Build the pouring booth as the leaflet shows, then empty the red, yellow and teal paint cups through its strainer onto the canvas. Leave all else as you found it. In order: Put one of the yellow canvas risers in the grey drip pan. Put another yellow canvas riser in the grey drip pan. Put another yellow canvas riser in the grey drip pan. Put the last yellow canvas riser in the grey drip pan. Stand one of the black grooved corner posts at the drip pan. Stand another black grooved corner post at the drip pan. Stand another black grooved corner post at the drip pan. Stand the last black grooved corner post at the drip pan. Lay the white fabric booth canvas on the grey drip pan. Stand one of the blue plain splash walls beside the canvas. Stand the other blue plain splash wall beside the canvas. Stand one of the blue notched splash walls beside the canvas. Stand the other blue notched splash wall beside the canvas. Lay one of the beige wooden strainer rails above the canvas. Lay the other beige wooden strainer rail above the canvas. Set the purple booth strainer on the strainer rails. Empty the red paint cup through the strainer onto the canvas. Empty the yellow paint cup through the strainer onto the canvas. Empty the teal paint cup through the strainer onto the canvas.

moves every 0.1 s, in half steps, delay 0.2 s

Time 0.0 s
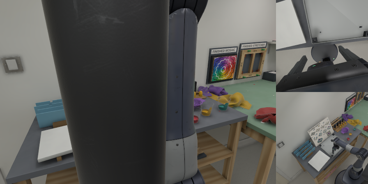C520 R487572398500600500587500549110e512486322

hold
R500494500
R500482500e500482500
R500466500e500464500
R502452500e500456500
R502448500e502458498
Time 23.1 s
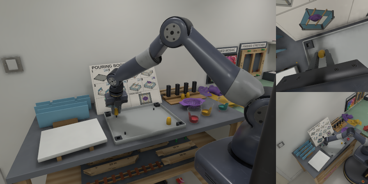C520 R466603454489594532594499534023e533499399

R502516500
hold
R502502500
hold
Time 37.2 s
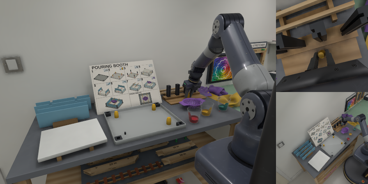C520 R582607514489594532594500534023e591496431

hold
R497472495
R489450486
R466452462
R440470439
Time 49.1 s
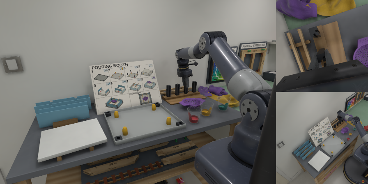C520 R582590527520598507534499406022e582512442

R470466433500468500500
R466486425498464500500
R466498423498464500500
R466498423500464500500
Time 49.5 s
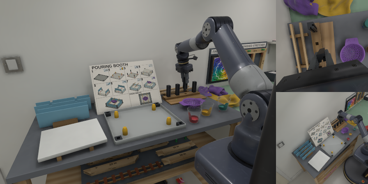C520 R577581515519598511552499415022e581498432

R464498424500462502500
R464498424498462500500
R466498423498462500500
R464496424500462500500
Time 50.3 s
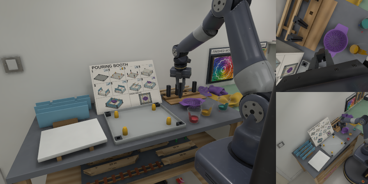C520 R561581483510598519590499456022e579478407

R461498432500462502500
R459498433500462502500
R458498435498464500500
R458498437498464500500
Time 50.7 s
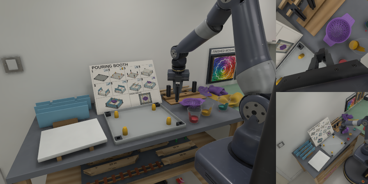C520 R552581468504598521599499484022e579473396

R459498441500462500500
R460498443500462500500
R458498443498462500500
R456498444498462502500
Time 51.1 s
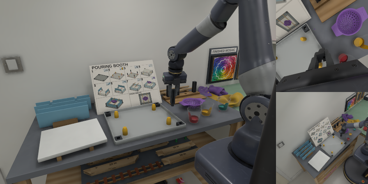C520 R542581455498598521599499513022e579470388

R456498444498462502500
R456498446500464500500
R457498450500464500500
R455498450500462500500
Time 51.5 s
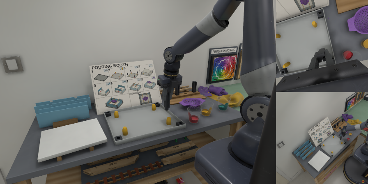C520 R532580443492598519591500540022e579468382

R455498450498462500500
R453498453498462500500
R454498454500462502500
R452498457500462502500
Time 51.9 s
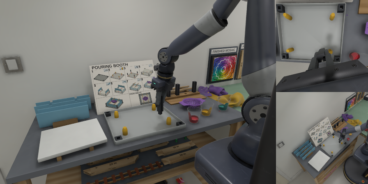C520 R522580432488598515577499564022e577468379

R452498457498462500500
R453498459498462500500
R451498461500464500500
R451498463500464500500
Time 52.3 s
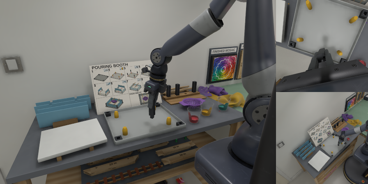C520 R511580422484598511555500584022e574468377

R450498466498462502500
R450498467498462502500
R450498467500462500500
R450498467500462500500
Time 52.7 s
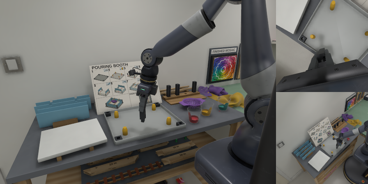C520 R500580415481598506529500596022e569469377

R451498469498462500500
R451498469498464500500
R451498469500464502500
R450498467500462502500
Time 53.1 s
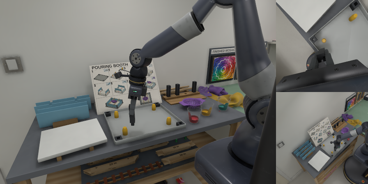C520 R489580408481598499501501600022e563472378

R453506469500464500500
R457516472500468500500
R474530483498478502500
R488538492498490502500
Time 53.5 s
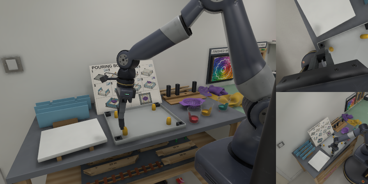C520 R478581401482598494473500596022e555475378

R498526498
hold
R504498499500500500500
hold
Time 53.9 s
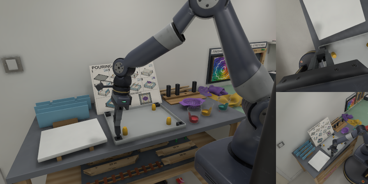C520 R474587399481598492466501594022e549479379

hold
hold
R502498502
hold
R504498501
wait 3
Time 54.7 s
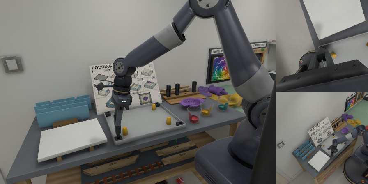C520 R475587399481598492466501594022e549478379

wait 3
R500508500
R500518500500500502500
R500522500
R502520502
R502518500
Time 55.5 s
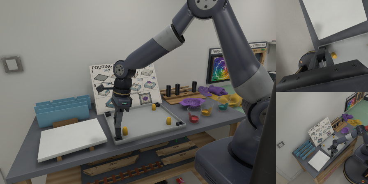C520 R475590399481598492466501594022e548479380

R502516500
R502510500
hold
hold
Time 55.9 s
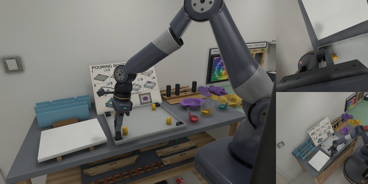C520 R475594399480598493466500594022e546481380

R502500500500500500516
hold
hold
hold
hold
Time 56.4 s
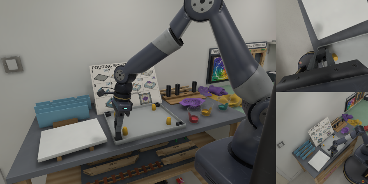C520 R475594399481598493466500594030e546481381

hold
R502484502
R504458501
R514440509500504500504
R534434526500512500500
